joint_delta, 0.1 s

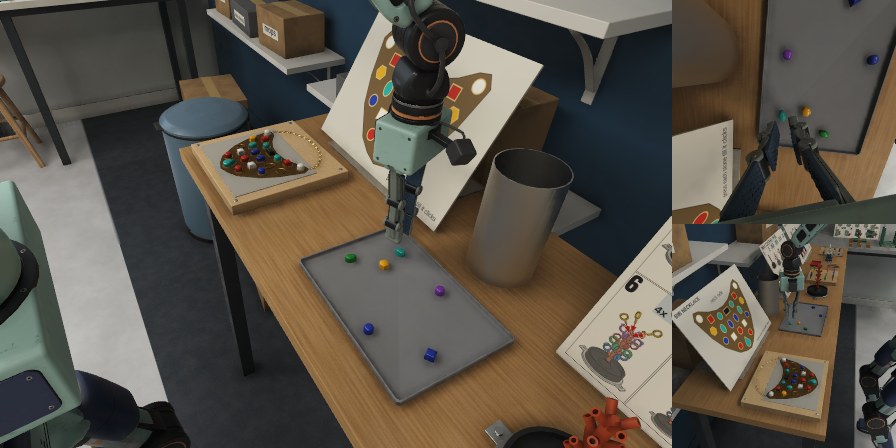R joints -19 46 -27 99 29 42 50, 542 -5 62, 0 0 -100, -96 -29 0, 18. Torso joints 400. Base. Camera 163 -380 489, 44 64 -63, 83 -56 2

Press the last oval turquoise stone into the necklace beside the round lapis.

R507514500498513492515500 B500500500
